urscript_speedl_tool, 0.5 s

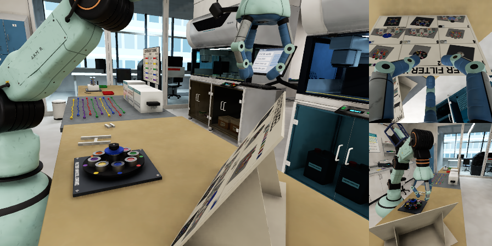R 141 12 441, 0 100 0, 82 0 57, 44, tips 0 -30 147, 26 15 146, -26 15 147. Base. Camera 328, 1 27 96, 100 -4 0

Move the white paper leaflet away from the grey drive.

speedl(in_tool([0.000, 0.000, 0.000, 0.00, 0.00, 0.00]), a=5)
rq_move(176)
set_thumb([0.000, 0.000, 0.000])
set_index([0.000, 0.000, 0.000])
set_middle([0.000, 0.000, 0.000])
set_base([-0.025, -0.106, -0.004])
